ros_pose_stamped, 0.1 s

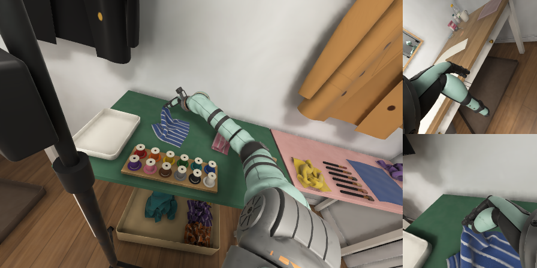R 648 -563 84, 62 47 -62, 52 -84 -12, 0, tips 9 39 101, 17 33 102, 3 51 103. L 666 220 168, 0 0 -100, -99 -16 0, 81, tips 13 10 103, 18 -89 104, 3 -89 105. Base. Head -55 30. Camera 211 -75 501, 31 -71 -63, -78 -57 26
right_pose: {position: {x: 0.6480, y: -0.5628, z: 0.0840}, orientation: {x: -0.873, y: -0.224, z: -0.399, w: 0.169}}
right_gripper: {position: 0.0000}
right_thumb: {thumb_x: 0.0086, thumb_y: 0.0391, thumb_z: 0.1006}
right_index: {index_x: 0.0166, index_y: 0.0326, index_z: 0.1017}
right_middle: {middle_x: 0.0032, middle_y: 0.0512, middle_z: 0.1029}
left_pose: {position: {x: 0.6663, y: 0.2200, z: 0.1680}, orientation: {x: 0.762, y: -0.647, z: 0.000, w: 0.002}}
left_gripper: {position: 0.0806}
left_thumb: {thumb_x: 0.0127, thumb_y: 0.0103, thumb_z: 0.1033}
left_index: {index_x: 0.0178, index_y: -0.0890, index_z: 0.1043}
left_middle: {middle_x: 0.0034, middle_y: -0.0895, middle_z: 0.1053}
base: {forward: 0.0000, left: 0.0000, turn_left: 0.000}
head: {pan: -0.961, tilt: 0.522}

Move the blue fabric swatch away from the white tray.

right_pose: {position: {x: 0.6356, y: -0.5703, z: 0.0882}, orientation: {x: -0.866, y: -0.205, z: -0.424, w: 0.171}}
right_thumb: {thumb_x: 0.0145, thumb_y: 0.0468, thumb_z: 0.0976}
right_index: {index_x: 0.0160, index_y: 0.0260, index_z: 0.0982}
right_middle: {middle_x: 0.0032, middle_y: 0.0515, middle_z: 0.1027}
left_pose: {position: {x: 0.6663, y: 0.2199, z: 0.1680}, orientation: {x: 0.762, y: -0.647, z: 0.000, w: 0.001}}
base: {forward: 0.0000, left: -0.0001, turn_left: 0.000}
